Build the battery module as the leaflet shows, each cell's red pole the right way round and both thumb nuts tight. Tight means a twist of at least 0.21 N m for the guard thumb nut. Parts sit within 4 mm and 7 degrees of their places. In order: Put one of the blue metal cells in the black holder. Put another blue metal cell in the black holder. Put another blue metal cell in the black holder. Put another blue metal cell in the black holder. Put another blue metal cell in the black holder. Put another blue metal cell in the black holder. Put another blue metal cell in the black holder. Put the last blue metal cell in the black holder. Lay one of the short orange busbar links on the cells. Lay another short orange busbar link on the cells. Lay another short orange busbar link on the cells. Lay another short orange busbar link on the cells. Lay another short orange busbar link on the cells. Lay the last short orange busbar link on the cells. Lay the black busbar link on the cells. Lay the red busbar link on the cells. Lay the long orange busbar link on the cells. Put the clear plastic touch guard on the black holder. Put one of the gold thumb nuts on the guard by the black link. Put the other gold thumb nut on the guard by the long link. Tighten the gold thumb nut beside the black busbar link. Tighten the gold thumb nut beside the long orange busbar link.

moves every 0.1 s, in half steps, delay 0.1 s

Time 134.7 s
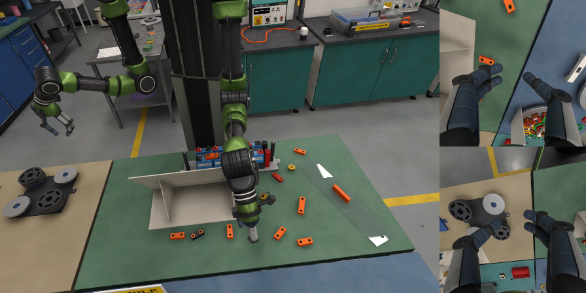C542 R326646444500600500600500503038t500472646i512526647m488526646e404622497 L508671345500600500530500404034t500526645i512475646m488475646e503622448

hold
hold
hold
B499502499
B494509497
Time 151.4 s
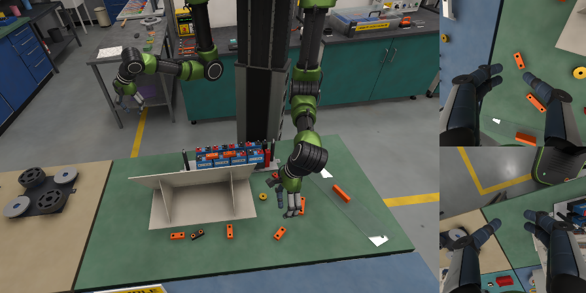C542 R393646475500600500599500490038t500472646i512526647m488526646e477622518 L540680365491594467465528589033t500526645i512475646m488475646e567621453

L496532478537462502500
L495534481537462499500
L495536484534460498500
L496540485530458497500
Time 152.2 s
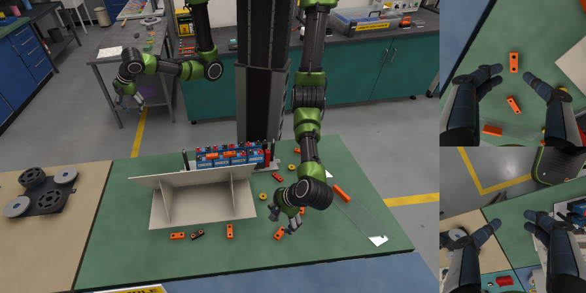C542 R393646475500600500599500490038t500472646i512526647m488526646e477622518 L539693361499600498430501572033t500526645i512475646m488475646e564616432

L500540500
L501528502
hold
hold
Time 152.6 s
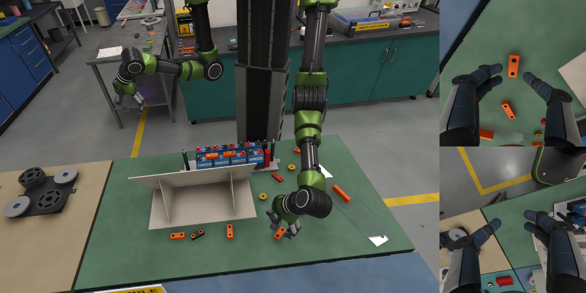C542 R393646475500600500599500490038t500472646i512526647m488526646e477622518 L539699361500600500426500568033t500526645i512475646m488475646e564614429

L501502502
hold
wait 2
L500508503
L498520504499500498500t500497500i500503500m500504500
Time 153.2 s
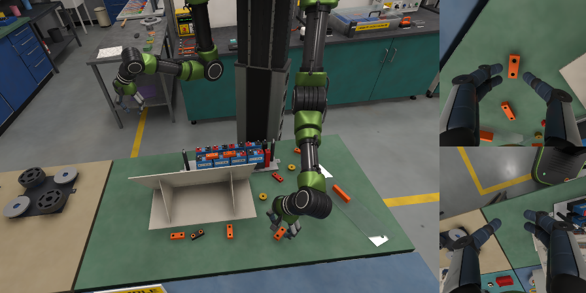C542 R393646475500600500599500490038t500472646i512526647m488526646e477622518 L539699360500600500426500568033t500526645i512475646m488475646e564614429

L498536504t500496500i500504500m500505500
L497546502t500496500
L498542501t500496500i500504500m500505500
L498532501t500496500i500504500m500505500
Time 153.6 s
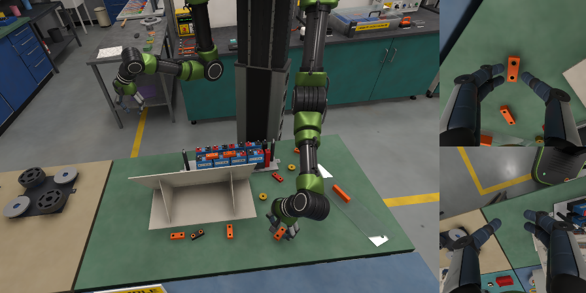C542 R393646475500600500599500490038t500472646i512526647m488526646e477622518 L539705361500600500426500568026t500522645i512479646m488480646e564613426

L501518502t500496500i500504500m500505500
Lt500496500i500504500m500505500
Lt500498500i500504500m500505500
Lt500501500i500504500m500499500
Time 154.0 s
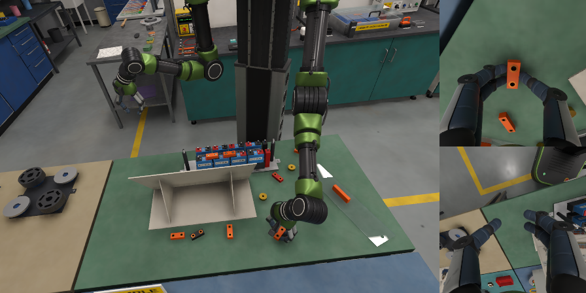C542 R393646475500600500599500490038t500472646i512526647m488526646e477622518 L539708361500600500426500568018t500518645i512483646m488484647e563612425

Lt500497499i500501500m500503499
Lt500490497i500505498m500507497
Lt500484494i500509496m500512495
L500490503500502500500t500484493i500511495m500513495
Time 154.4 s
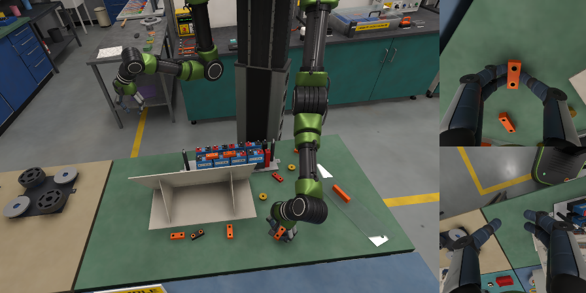C542 R393646475500600500599500490038t500472646i512526647m488526646e477622518 L539708361500600500426500568016t500517645i512484646m488485647e563612425

L501478504i500511496m500513495
L503448510496506501500
L506422521491510502500t500486494
L511396543484516505500
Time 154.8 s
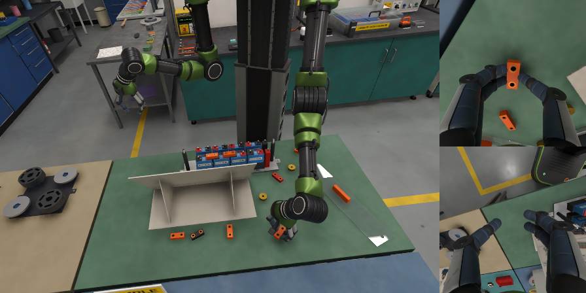C542 R393646475500600500599500490038t500472646i512526647m488526646e477622518 L539704361500600499427501569015t500516644i512484646m488485646e564615430

L513382566477520506500
L516382592472524507500
L515390610468526507500
L512404625468526507500
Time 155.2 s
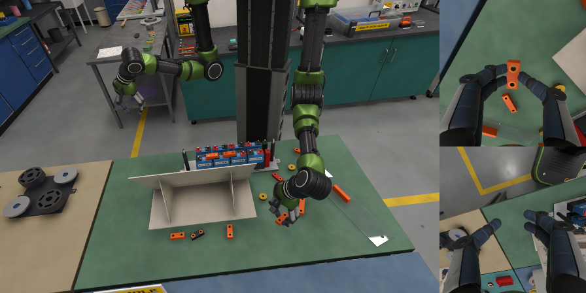C542 R393646475500600500599500490038t500472646i512526647m488526646e477622518 L541687370496599487435507575015t500516644i512484646m488485646e568621452

L505416636468526507500
L495428643472526507500
L486438648478526507500
L475450649488526507500
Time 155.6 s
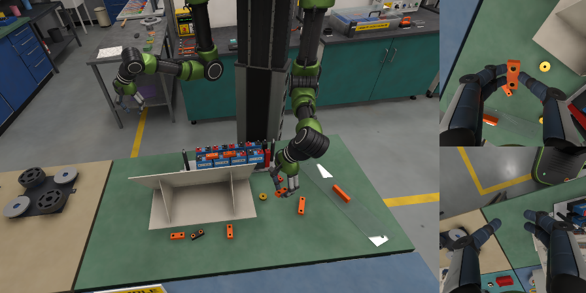C542 R393646475500600500599500490038t500472646i512526647m488526646e477622518 L541675390490595472445518582015t500516644i512484646m488485646e572622479

L466458648496526508500
L454468645503526508500
L443474641509528505500
L431482636516528500500
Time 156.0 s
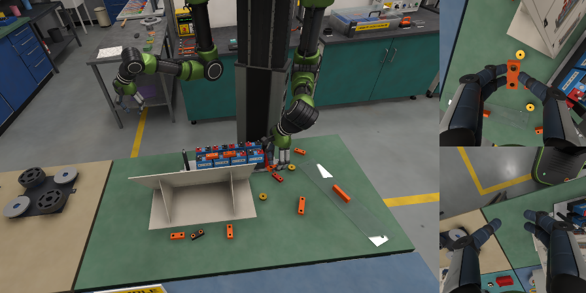C542 R393646476500600500599500490038t500472646i512526647m488526646e477622518 L535668412483594471456519588015t500516644i512484646m488485646e580618496

L420486629522528496500
L408494623527528492500
L398498616527526486500
L387504606525526483500
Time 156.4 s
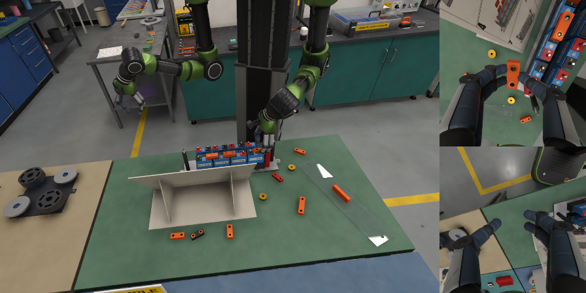C542 R393646476500600500599500490038t500472646i512526647m488526646e477622518 L523666432482597483469511595015t500516644i512484646m488485646e590617492

L378510598521526481500t500487495i500512495m500514495
L378520588518524478500
L381530575514522476500
L405540557511518479500
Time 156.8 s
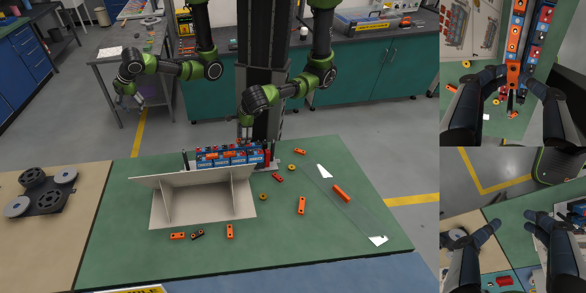C542 R393646475500600500599500490038t500472646i512526647m488526646e477622518 L506668446491599495483503598015t500516644i512484646m488485646e585621476

L428544538508514484500
L459538522505508491500
L480526510
L494514505
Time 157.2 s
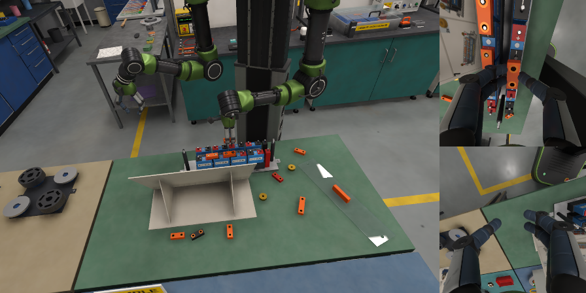C542 R392646475500600500599500490038t500472646i512526647m488526646e477622518 L495675452500600499490501599015t500516644i512484646m488485647e576622470

hold
hold
hold
hold
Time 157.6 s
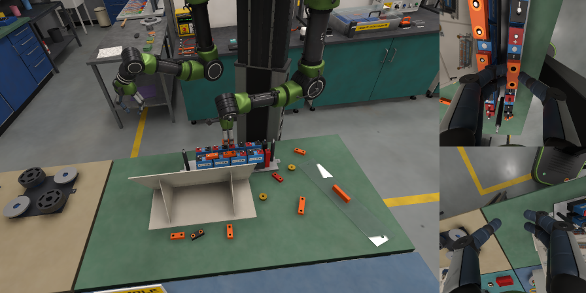C542 R393646475500600500599500490038t500472646i512526647m488526646e477622518 L494676453500600500490500600015t500516644i512484646m488485647e575622470

L501502502500502500500
L501506502496504498500
L501510502496506498500
L501514502
L501514502
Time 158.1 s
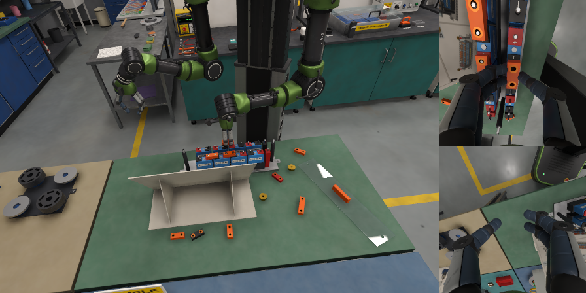C542 R393646475500600500599500490038t500472646i512526647m488526646e477622518 L494677453501600498493502600015t500516644i512484646m488485647e575623469

L501516502
L501516502
L501516502
L501514502
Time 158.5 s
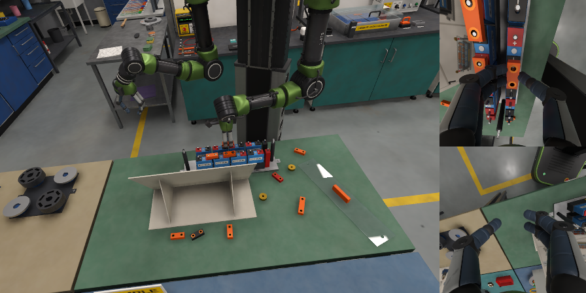C542 R393646475500600500599500490038t500472646i512526647m488526646e477622518 L494680453501600498493502600015t500516644i512484646m488485647e575623469

L501514502
L503512500
hold
hold
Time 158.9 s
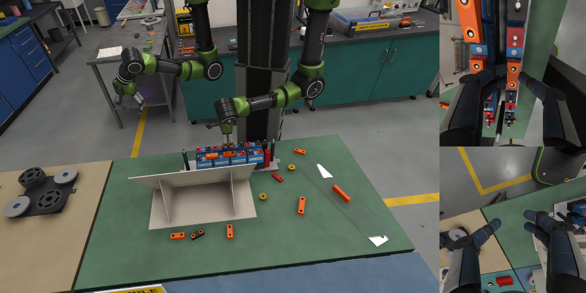C542 R393646475500600500599500490038t500472646i512526647m488526646e477622518 L494682453501600498493502600015t500517644i512485646m488485646e575623469

hold
L501502502499500498500t500490496i500509497m500510496
Lt500497499i500503499m500504499
L501500502t500501500i500499500m500499500
L501498502t500502500i500498500m500498500
L503490500t500503500i500497500m500497500
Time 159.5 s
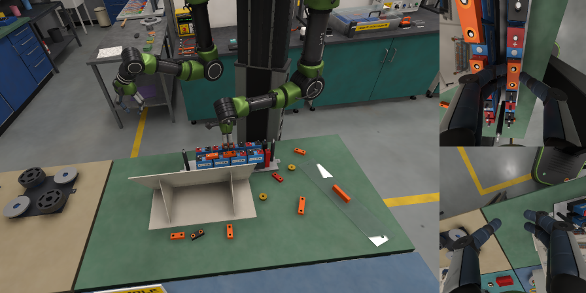C542 R393646475500600500599500490038t500472646i512526647m488526646e477622518 L494682453502600498493503600018t500519645i512483646m488484647e574623469

L503478500t500500499i500499500m500499500
L502452499500494503500t500504500i500495500m500494500
L501426494499490506500t500505501i500494501m500492500
L500400487501480512500t500505501m500493500
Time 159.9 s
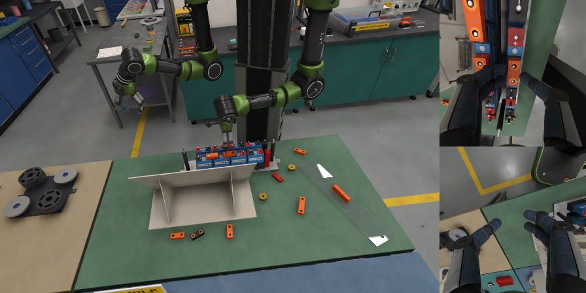C542 R393646475500600500599500490038t500472646i512526647m488526646e477622518 L494676452501600497491503600026t500522645i512479646m488479647e575623469

L500382477501472517500t500503501
L498372461500466520500t500502500i500498500
L496372447499462524500
L494378428499460524500t500501500
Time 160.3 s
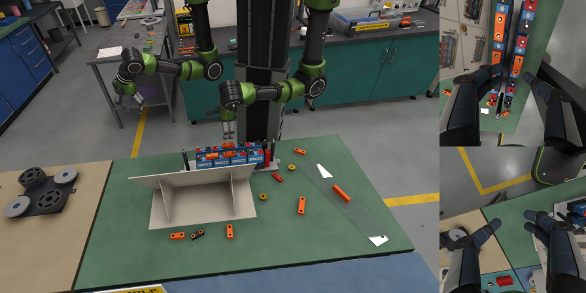C542 R393646475500600500599500490038t500472646i512526647m488526646e477622518 L493658447492600497475501597033t500526645i512476647m488475647e577622471

L493386414497460525500
L492398399497460525500
L491408388497460522500
L489422379496460518500
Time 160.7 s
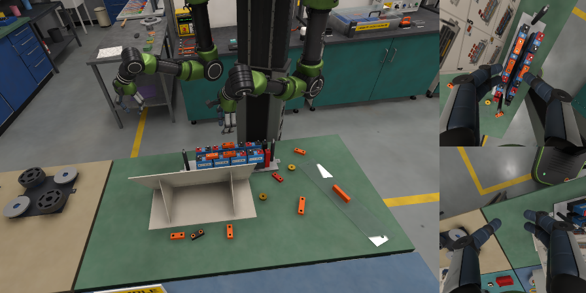C542 R393646475500600500599500490038t500472646i512526647m488526646e477622518 L491642433479598493456497590034t500526645i512475647m488475647e573623470

L488434372499458511500
L491448365502458506500
L491460359506460501500
L493474358511460494500
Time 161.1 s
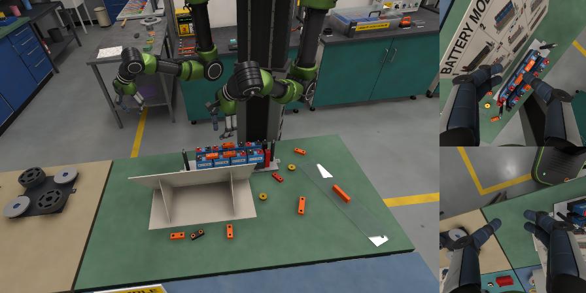C542 R393646475500600500599500490038t500472646i512526647m488526646e477622518 L489633413477597490438493578034t500526645i512475647m488475647e564622461

L493488358514460489500
L495504361518462484500
L499520366521462481500
L504540372522462480500
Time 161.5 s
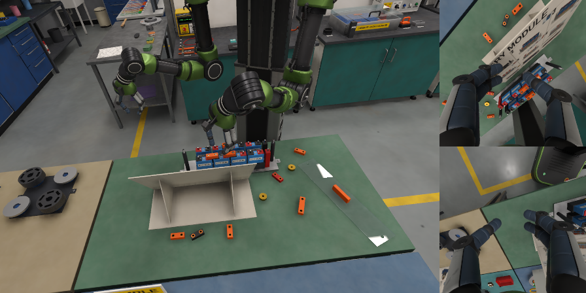C542 R393646475500600500599500490038t500472646i512526647m488526646e477622518 L488633391485599495423492563034t500526645i512475647m488475647e554619446

L509560381522462483500
L511582395517462486500
L516602406514460492500
L518618425511460494500
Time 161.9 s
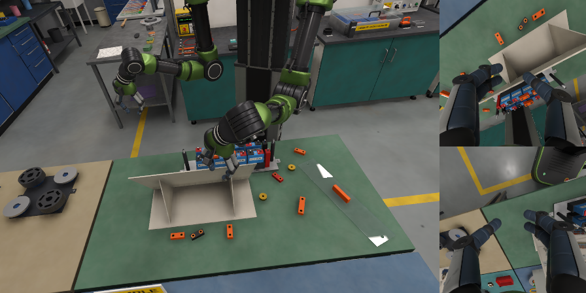C542 R393646475500600500599500490038t500472646i512526647m488526646e477622518 L489643374494600504411493545034t500526645i512475647m488475647e551615435

L520632441508458497500
L519640460505458496500
L516646472505458496500
L515648483505458496500
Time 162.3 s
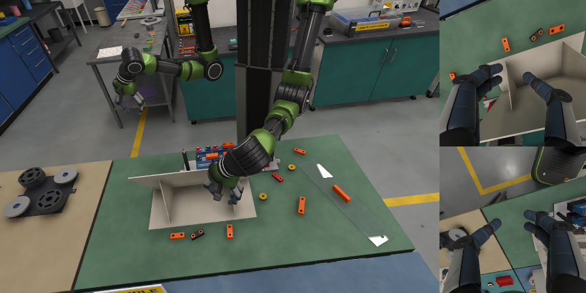C542 R393646475500600500599500490038t500472646i512526647m488526646e477622518 L492664366495600508403493524034t500526645i512475647m488475647e552614433

L513650490508460494500
L511646494511462491500
L508636497514468489500
L506616501513474490500
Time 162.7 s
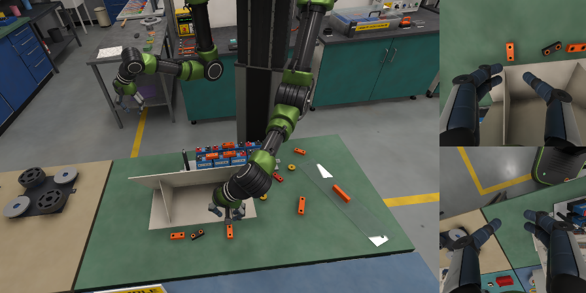C542 R393646475500600500599500490038t500472646i512526647m488526646e477622518 L493686364497599513400496504034t500526645i512475647m488475647e551613431

L504592502508482491500
L502564503
L502538503
hold
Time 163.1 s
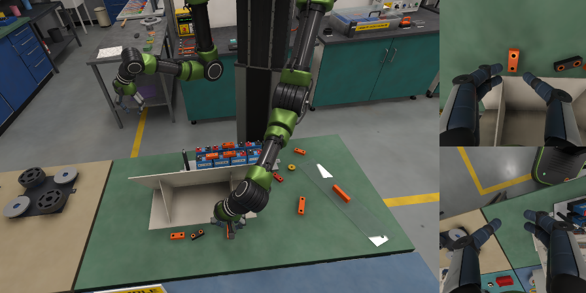C542 R393646475500600500599500490038t500472646i512526647m488526646e477622518 L493698364500598517400500496034t500526645i512475647m488475647e548610426

L502508503
hold
hold
hold
